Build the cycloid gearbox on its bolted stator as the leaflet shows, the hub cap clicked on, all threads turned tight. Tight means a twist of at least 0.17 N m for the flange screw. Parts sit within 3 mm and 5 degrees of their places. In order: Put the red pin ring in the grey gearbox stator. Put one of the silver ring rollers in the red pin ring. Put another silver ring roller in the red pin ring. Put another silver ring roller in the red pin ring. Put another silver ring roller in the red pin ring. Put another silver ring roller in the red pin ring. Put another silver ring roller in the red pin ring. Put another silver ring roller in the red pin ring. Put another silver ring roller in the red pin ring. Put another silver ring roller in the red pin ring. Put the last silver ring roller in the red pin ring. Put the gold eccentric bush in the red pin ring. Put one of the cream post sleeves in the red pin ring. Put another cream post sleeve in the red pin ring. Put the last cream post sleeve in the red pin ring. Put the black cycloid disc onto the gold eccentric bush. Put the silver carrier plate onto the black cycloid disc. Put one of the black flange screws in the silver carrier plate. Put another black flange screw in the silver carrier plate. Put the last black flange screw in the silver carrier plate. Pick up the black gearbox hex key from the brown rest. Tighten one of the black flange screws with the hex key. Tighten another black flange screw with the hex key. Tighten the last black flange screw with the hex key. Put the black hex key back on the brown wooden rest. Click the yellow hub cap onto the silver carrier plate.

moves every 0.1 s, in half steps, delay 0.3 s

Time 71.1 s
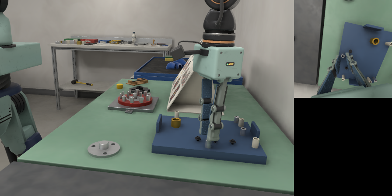C516 R538550378500600500472500596022e462450410

R502520500
R502520498
R500514498
hold
hold
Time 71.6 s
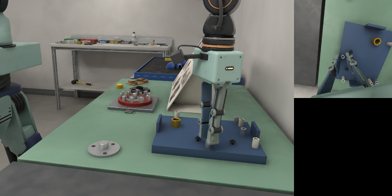C516 R538553378500600500472500596022e462451409

hold
R500500500500500500489
hold
hold
hold
hold
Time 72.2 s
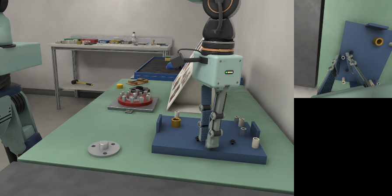C516 R538554377500600500472500596022e462452409

R500500500500500500497
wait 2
R500474500
R498450504
R490442517500502500500
R478452536500506500500
R462468560500512500500
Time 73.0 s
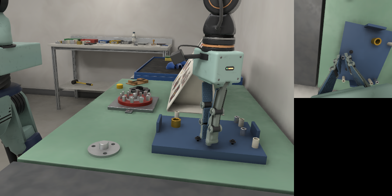C516 R538550377500600500472500596014e462451409

R448486578500516502500e475420555
R444496586500518502500e476428559
R444500586500520502500
R442500586500520502500
R441500588500518502500
